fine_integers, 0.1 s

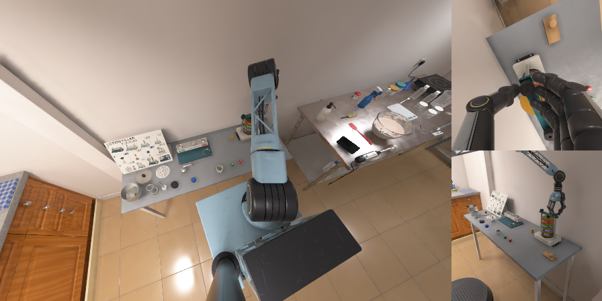R 778 -477 285, 0 0 -100, -87 50 0, 28, tips 0 -25 176, 30 18 176, 0 27 179, -30 18 176. Camera 3 176 1202, 48 -20 -85, -39 -92 0
77766,-47737,28550,-15707,27202,2,2805,0,-2482,17563,3034,1800,17620,0,2653,17858,-3034,1797,17620

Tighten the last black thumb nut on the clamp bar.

77724,-47621,28625,-19555,24582,6,2816,0,-2443,17546,3034,2000,17620,0,2721,17858,-3034,1997,17620
